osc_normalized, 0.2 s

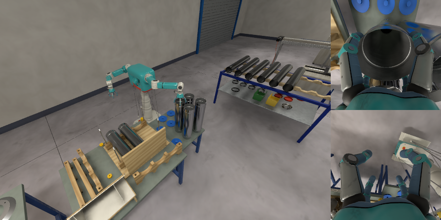R 452 -137 345, 0 0 -100, -87 49 0, 79, tips 0 -46 123, 47 0 123, 0 46 123, -47 0 123. L 13 803 487, 1 0 -100, -70 -72 -1, 122, tips 0 68 123, 66 0 124, 0 -67 123, -68 0 123. Base. Camera 987 1697 1464, -49 -59 -64, -74 67 -4

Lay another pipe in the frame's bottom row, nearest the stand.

[0.000, 0.000, 0.000, 0.000, 0.000, 0.000, -0.26, 0.000, 0.000, 0.000, 0.000, 0.000, 0.000, 0.000, 0.000, 0.000, 0.000, 0.000, 0.000, 0.002, 0.001, 0.120, 0.000, 0.000, 0.000, -0.69, 0.000, 0.000, 0.000, 0.000, 0.000, 0.000, 0.000, 0.000, 0.000, 0.000, 0.000, 0.000, 0.000, 0.000, 0.000]
